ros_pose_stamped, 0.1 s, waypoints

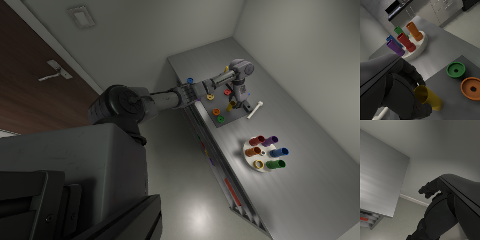R 486 -386 1226, 0 0 -100, 100 0 0, 96, tips 15 -12 123, 26 105 124, 5 106 125, -16 106 122, -40 102 103. L 557 412 951, 0 0 -100, -28 96 0, 33, tips 15 -20 125, 22 -68 126, 5 -67 126, -11 -40 66, -27 -38 59. Base. Head 81 66. Camera 169 59 1617, 6 40 -91, 99 -15 0
right_pose: {position: {x: 0.4860, y: -0.3861, z: 1.2262}, orientation: {x: 0.707, y: 0.707, z: 0.000, w: 0.000}}
right_gripper: {position: 0.0960}
right_thumb: {thumb_x: 0.0150, thumb_y: -0.0120, thumb_z: 0.1231}
right_index: {index_x: 0.0259, index_y: 0.1054, index_z: 0.1244}
right_middle: {middle_x: 0.0050, middle_y: 0.1063, middle_z: 0.1253}
right_ring: {ring_x: -0.0161, ring_y: 0.1062, ring_z: 0.1217}
right_little: {little_x: -0.0397, little_y: 0.1020, little_z: 0.1032}
left_pose: {position: {x: 0.5568, y: 0.4120, z: 0.9508}, orientation: {x: -0.139, y: 0.990, z: 0.000, w: 0.002}}
left_gripper: {position: 0.0326}
left_thumb: {thumb_x: 0.0147, thumb_y: -0.0199, thumb_z: 0.1246}
left_index: {index_x: 0.0223, index_y: -0.0677, index_z: 0.1259}
left_middle: {middle_x: 0.0050, middle_y: -0.0674, middle_z: 0.1257}
left_ring: {ring_x: -0.0113, ring_y: -0.0397, ring_z: 0.0656}
left_little: {little_x: -0.0270, little_y: -0.0376, little_z: 0.0593}
base: {forward: 0.0000, left: 0.0000, turn_left: 0.000}
head: {pan: 1.422, tilt: 1.153}

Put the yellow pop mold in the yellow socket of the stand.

right_pose: {position: {x: 0.4856, y: -0.3859, z: 1.2266}, orientation: {x: 0.707, y: 0.707, z: 0.000, w: 0.000}}
left_pose: {position: {x: 0.5568, y: 0.4120, z: 0.9513}, orientation: {x: -0.140, y: 0.990, z: -0.001, w: 0.002}}
left_gripper: {position: 0.0159}
left_thumb: {thumb_x: 0.0158, thumb_y: -0.0323, thumb_z: 0.1225}
left_index: {index_x: 0.0223, index_y: -0.0627, index_z: 0.1240}
left_middle: {middle_x: 0.0050, middle_y: -0.0658, middle_z: 0.1241}
left_ring: {ring_x: -0.0113, ring_y: -0.0402, ring_z: 0.0631}
left_little: {little_x: -0.0270, little_y: -0.0376, little_z: 0.0573}
base: {forward: 0.0004, left: -0.0006, turn_left: 0.000}
